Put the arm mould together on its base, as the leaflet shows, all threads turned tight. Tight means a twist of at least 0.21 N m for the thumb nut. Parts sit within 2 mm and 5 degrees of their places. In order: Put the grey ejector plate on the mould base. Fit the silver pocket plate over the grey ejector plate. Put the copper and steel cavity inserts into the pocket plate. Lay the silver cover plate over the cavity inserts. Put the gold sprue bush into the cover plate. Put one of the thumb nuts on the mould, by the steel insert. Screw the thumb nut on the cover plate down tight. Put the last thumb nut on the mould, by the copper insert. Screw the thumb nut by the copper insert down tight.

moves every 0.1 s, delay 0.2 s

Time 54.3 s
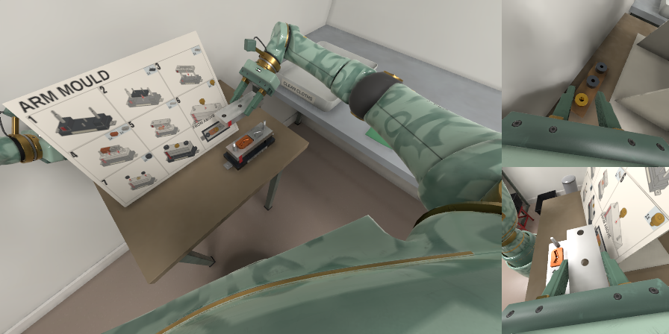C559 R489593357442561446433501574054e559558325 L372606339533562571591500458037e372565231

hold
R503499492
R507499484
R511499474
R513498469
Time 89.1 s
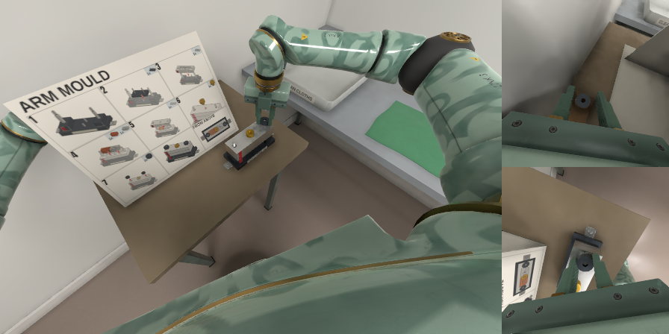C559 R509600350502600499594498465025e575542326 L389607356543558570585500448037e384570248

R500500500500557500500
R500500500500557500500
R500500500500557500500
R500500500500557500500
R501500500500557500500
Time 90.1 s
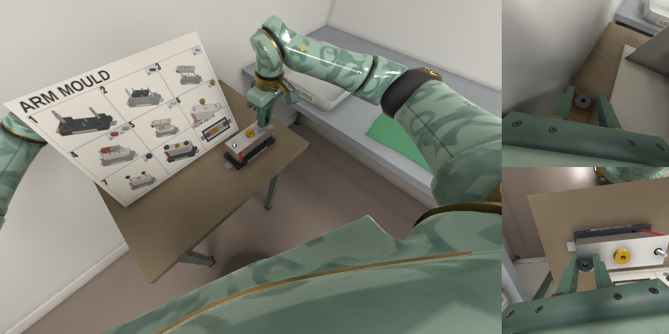C559 R509600350502600500429501430025e574555323 L389607356543558570585500448037e384570248

R501500500500500500500
hold
R501500500500496500510
R500500500500477500500
R500500500500456500500
R500499499500445500500
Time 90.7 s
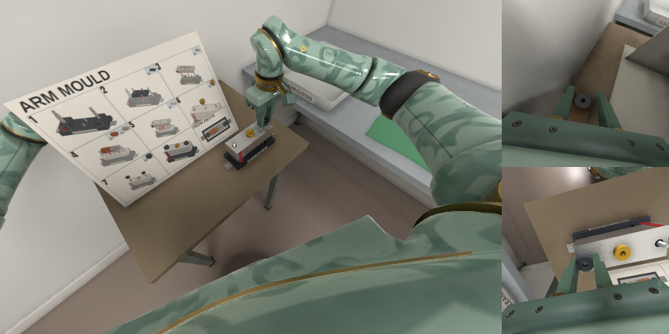C559 R509600350502600500426501433030e574556323 L389607356543558570585500448037e384570248

R500499499500444500500
R500499499500444500500
R500499499500445500500
R500499499500445500500
R500499499500444500500
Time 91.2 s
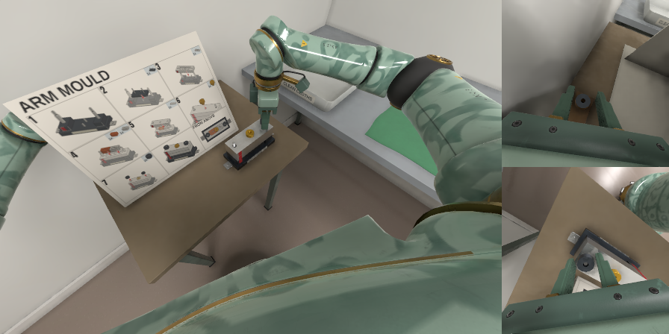C559 R509600350502600499507499400035e575549324 L389607356543558570585500448037e384570248

R500499500500444501500
R500499500500444501500
R501500499500444500500
R501500499501444500500
R501499499501445500500
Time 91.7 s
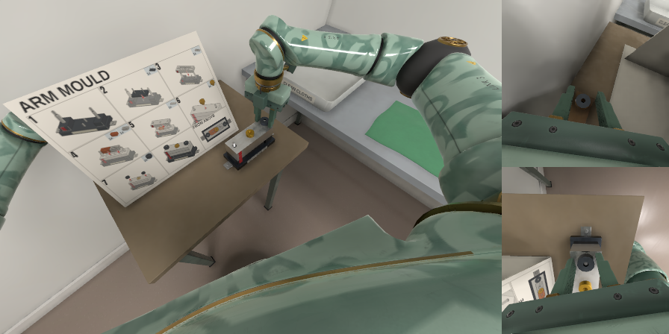C559 R508600350501600499588498452035e575543325 L389607356543558570585500448037e384570248

R500499499500444500500
R500499499500444500500
R500499500500444500500
R501499500500444500500
R501499499500444500500
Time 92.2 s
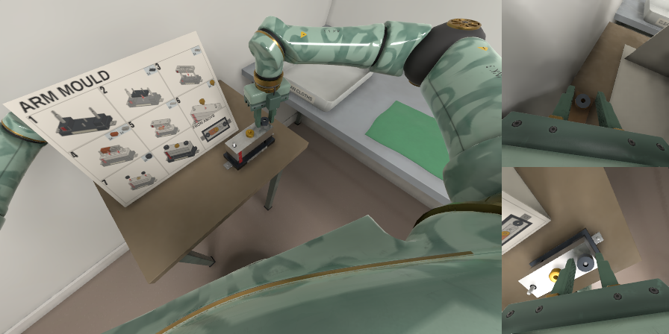C559 R509600350502600500587498549035e575538326 L389607356543558570585500448037e384570248

R500499499500444500500
R500499500500445500500
R500500500500444500500
R500499500500444500500
R500499499500444500500
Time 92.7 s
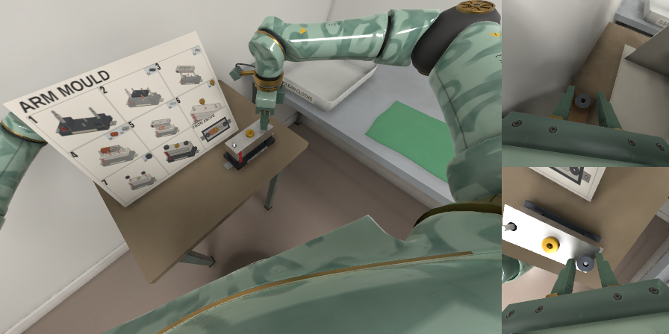C559 R509600350502600500505500600035e574533326 L389607356543558570585500448037e384570248

R501499500500444500500
R500500500500444500500
R500500500500448500500
R500499499500467500500
R500499499500487500500
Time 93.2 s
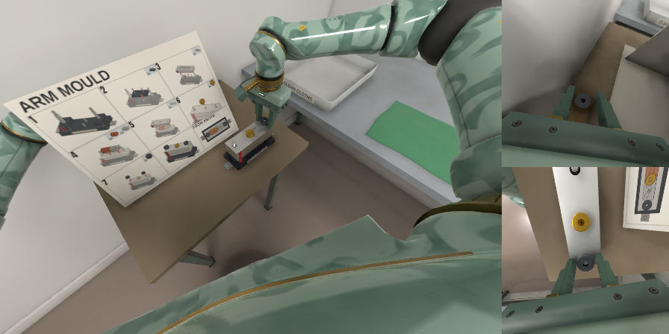C559 R509600351502600501418501558035e574528326 L389607356543558570585500448037e384570248

hold
hold
R501499500500523500485
R501499500500545500500
R500500500500555500500
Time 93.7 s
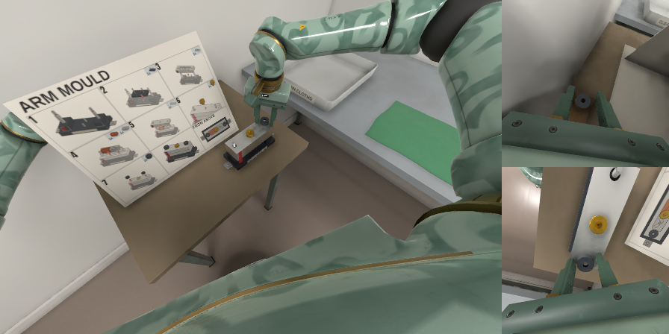C559 R509600351502600501405501531035e573527326 L389607356543558570585500448037e384570248

R500500499500556500500
R500500499500556500500
R500500499500556500492
R500500499500556500500
R500500499500556500500
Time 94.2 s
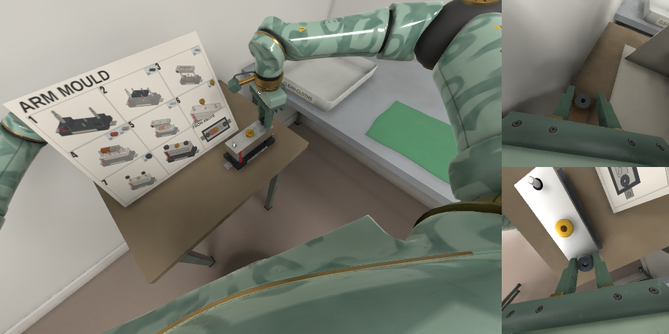C559 R509600350502600501466500594027e574531326 L389607356543558570585500448037e384570248

R500500499500555500500
R500500499500555500500
R500500500500556500500
R500500500500556500500
R500500500500556500500
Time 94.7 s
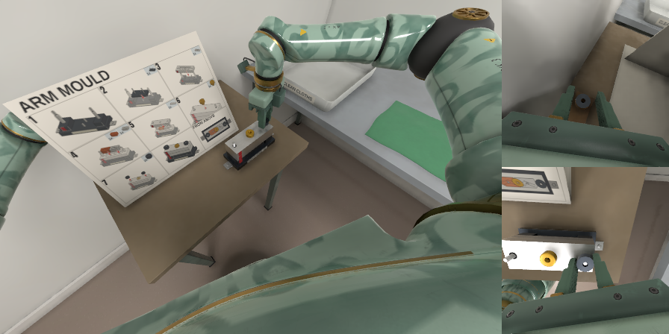C559 R509600350502600500562499579027e575535326 L389607356543558570585500448037e384570248

R500500500500556500500
R500500500500556500500
R500500500500556500500
R500500500500557500500
R500500500500556500500
